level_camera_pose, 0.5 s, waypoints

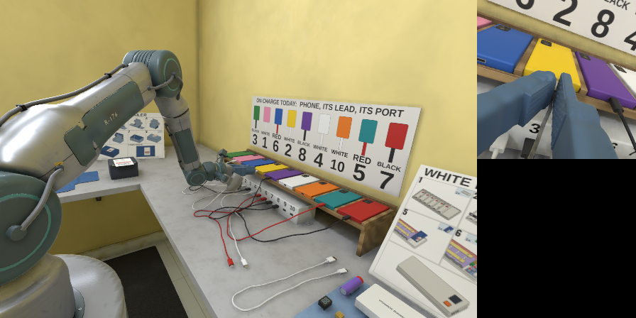R 66 314 911, 86 11 50, 51 -5 -86, 3. Base. Camera 426, 1 28 96, 100 -4 0
R516578478586511550551495414003 B500500500

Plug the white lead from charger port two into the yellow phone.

R519578479584510553554495416007 B500501500
